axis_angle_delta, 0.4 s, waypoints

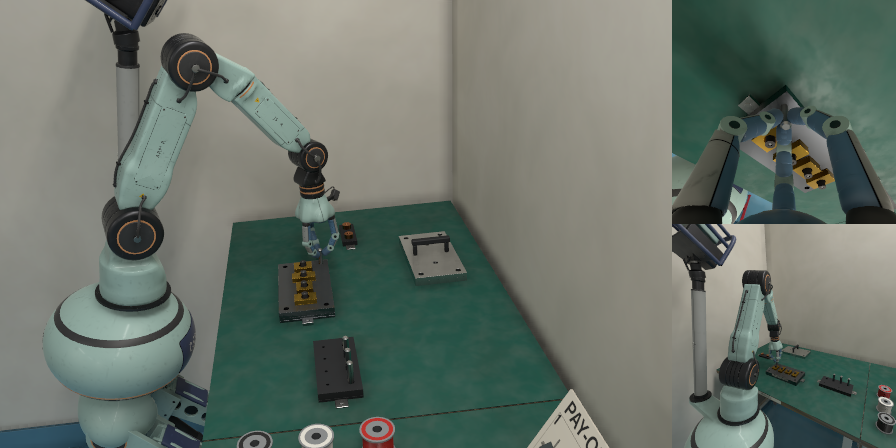R 361 132 61, 2 -2 -100, 38 -92 2, 7, tips 0 -10 146, 11 7 146, -10 6 147. Base. Camera 369 -1341 817, 2 91 -42, 100 -6 -7

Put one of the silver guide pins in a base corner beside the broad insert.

position: 0.0 0.0 0.8; gripper: 2.3; thumb: 0.0 -0.9 0.0; index: 0.7 0.4 0.0; middle: -0.5 0.3 0.0
base: 0.0 0.0 0.0
